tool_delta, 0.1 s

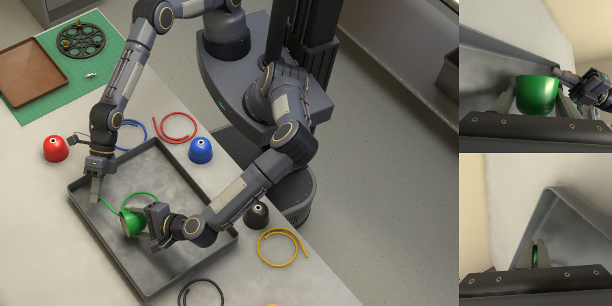R -266 1573 905, -13 69 -71, 19 72 67, 6. L -159 1567 837, -79 49 36, -22 -79 57, 69. Camera 1630, 5 83 56, 100 -6 0

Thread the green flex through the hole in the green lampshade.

R533517457489513516494 L500499500500500500490
